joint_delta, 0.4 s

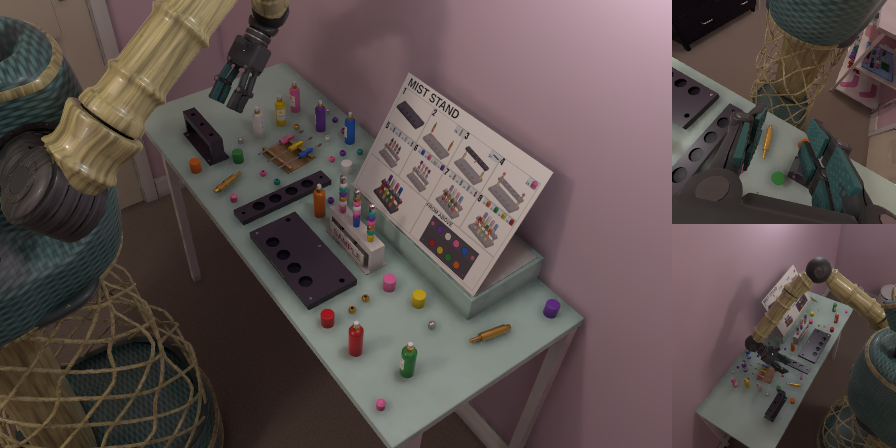R joints 128 -6 41 95 -10 -82 32, 528 125 1015, -68 -19 -71, -28 96 0, 49. Torso joints 653. Base. Camera 25 -1104 1901, 39 59 -71, 83 -55 0

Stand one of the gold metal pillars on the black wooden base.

R390465467442478476473493 B500500500
